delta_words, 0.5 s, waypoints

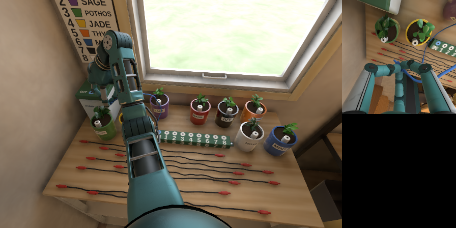R -244 447 457, -11 98 -14, 95 6 -32, 2, tips 0 -4 142, 10 6 150, -11 6 150. Base. Head 6 48. Camera 712, 0 75 66, 100 0 0

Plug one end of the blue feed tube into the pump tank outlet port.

R left 28 up 17 away 54 tipaway 18 ccw 26 tipright 15 open 20t500500500i466481469m534481468
